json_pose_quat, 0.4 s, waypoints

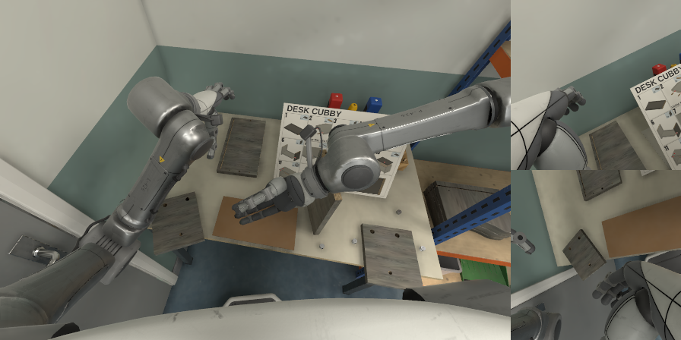R 335 6 1140, -32 94 -6, 34 5 -94, 81, tips 11 2 134, 25 100 136, 6 100 135, -11 100 131. L 561 35 1142, 8 -24 -97, -96 24 -14, 104, tips 6 39 115, 25 -142 111, 7 -142 113, -11 -144 108. Base. Head -5 56. Camera 127 -7 1588, 56 -5 -83, -9 -100 0
{"right": {"position": [0.335, 0.006, 1.140], "rotation": [0.684, -0.688, -0.242, -0.006], "gripper": 0.081, "thumb": [0.011, 0.002, 0.134], "index": [0.025, 0.100, 0.136], "middle": [0.006, 0.100, 0.135], "ring": [-0.011, 0.100, 0.131]}, "left": {"position": [0.561, 0.035, 1.142], "rotation": [0.041, 0.607, -0.785, 0.121], "gripper": 0.104, "thumb": [0.006, 0.039, 0.115], "index": [0.025, -0.142, 0.111], "middle": [0.007, -0.142, 0.113], "ring": [-0.011, -0.144, 0.108]}, "base": [0.000, 0.000, 0.000], "head": [-0.089, 0.976]}

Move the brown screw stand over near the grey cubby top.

{"right": {"position": [0.365, -0.059, 1.137], "rotation": [0.477, -0.761, -0.439, 0.035]}, "left": {"thumb": [0.006, 0.039, 0.114]}}
